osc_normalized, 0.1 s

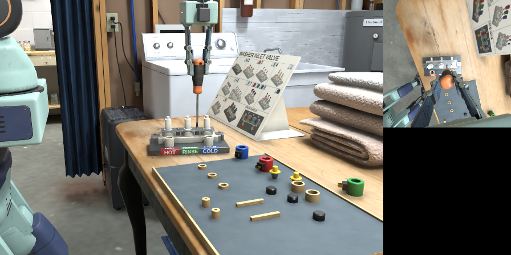R 507 297 1003, 0 1 -100, 100 3 0, 32. Camera 160 -765 1112, 28 93 -25, 96 -29 0

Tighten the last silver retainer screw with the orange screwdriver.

[0.000, 0.000, 0.000, 0.000, 0.000, 0.000, 1.00]
